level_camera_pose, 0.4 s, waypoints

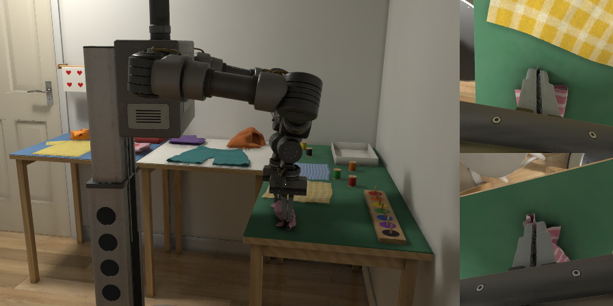R 181 515 1243, 1 100 0, -98 1 19, 4. L 179 552 1476, 0 100 0, 98 0 -18, 3. Base. Camera 1332, 0 25 97, 100 -1 0
R545629561501600500402501519004 L545638619500600500598500482003 B500500500

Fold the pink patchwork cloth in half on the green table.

R554627560501600500402501519006 L542638619500600500598500482005
